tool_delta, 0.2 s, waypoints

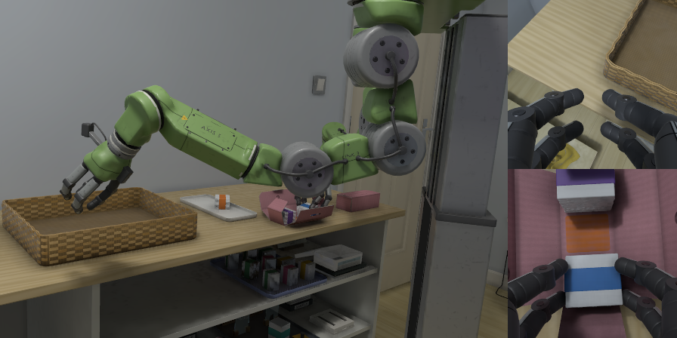R 211 401 1596, -29 93 -22, -61 0 79, 44, tips 18 -31 146, 18 30 146, -18 35 147, -18 -34 146. L -334 258 961, -59 77 25, 40 0 92, 17, tips 18 17 147, 18 -16 147, -18 -16 147, -18 17 146. Base. Camera 1242, 1 18 98, 100 -6 0

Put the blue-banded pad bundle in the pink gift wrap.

R504500500500500500496t500501500i500497499m500493498r500507499 L500500500500500500500t500500500i500500500m500500500r500500500 B500500500
